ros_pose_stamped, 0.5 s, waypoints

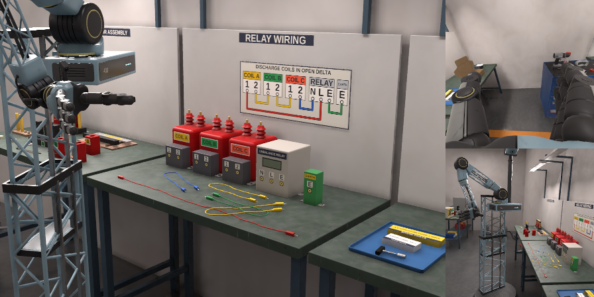R 317 -450 517, 87 -49 -7, -49 -86 -12, 152, tips 0 -92 176, 30 90 178, 0 90 178, -30 90 178. Base. Camera 889 -1759 763, -19 95 -24, 98 19 0
pose: {position: {x: 0.3170, y: -0.4505, z: 0.5169}, orientation: {x: 0.695, y: -0.229, z: 0.669, w: 0.131}}
gripper: {position: 0.1523}
thumb: {thumb_x: 0.0000, thumb_y: -0.0923, thumb_z: 0.1760}
index: {index_x: 0.0303, index_y: 0.0902, index_z: 0.1782}
middle: {middle_x: 0.0000, middle_y: 0.0902, middle_z: 0.1782}
ring: {ring_x: -0.0303, ring_y: 0.0902, ring_z: 0.1782}
base: {forward: 0.0000, left: 0.0000, turn_left: 0.000}

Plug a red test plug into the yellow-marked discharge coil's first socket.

pose: {position: {x: 0.3170, y: -0.4501, z: 0.5170}, orientation: {x: 0.695, y: -0.229, z: 0.669, w: 0.131}}
index: {index_x: 0.0303, index_y: 0.0901, index_z: 0.1782}
middle: {middle_x: 0.0000, middle_y: 0.0901, middle_z: 0.1782}
ring: {ring_x: -0.0303, ring_y: 0.0901, ring_z: 0.1782}
base: {forward: 0.0457, left: 0.0041, turn_left: 0.182}
